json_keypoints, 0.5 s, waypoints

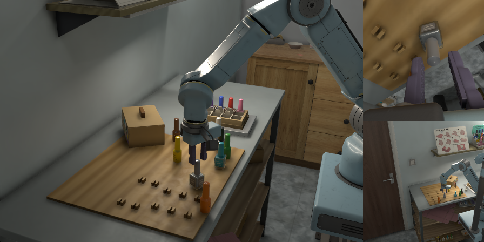R 502 233 98, 0 0 -100, -50 -86 0, 28. Base. Camera 186 1133 634, 34 -85 -41, -93 -37 2
{"arm": {"points": [502.3, 233.8, 218.0, 514.4, 254.2, 97.9, 490.2, 212.6, 98.0]}, "base": [0.0, 0.0, 0.000]}

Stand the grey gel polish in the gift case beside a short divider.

{"arm": {"points": [499.7, 230.4, 195.4, 511.9, 250.8, 75.4, 487.7, 209.1, 75.5]}, "base": [0.0, 0.1, 0.000]}
